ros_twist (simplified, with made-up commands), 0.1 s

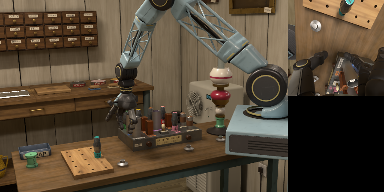R 706 -242 145, 5 -3 -100, 81 -58 6, 49, tips 0 -37 176, 30 124 157, 0 35 178, -30 125 157. Base. Camera 44 1346 669, 33 -92 -21, -94 -33 -3

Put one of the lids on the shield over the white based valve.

twist: {linear: {x: -0.054, y: 0.214, z: -0.124}, angular: {x: 0.00, y: -0.02, z: -0.71}}
gripper: {position: 0.049}
thumb: {thumb_x: 0.000, thumb_y: 0.000, thumb_z: 0.000}
index: {index_x: 0.000, index_y: 0.000, index_z: 0.000}
middle: {middle_x: 0.000, middle_y: 0.000, middle_z: 0.000}
ring: {ring_x: 0.000, ring_y: 0.000, ring_z: 0.000}
cmd_vel: {linear: {x: 0.000, y: 0.000}, angular: {z: 0.00}}
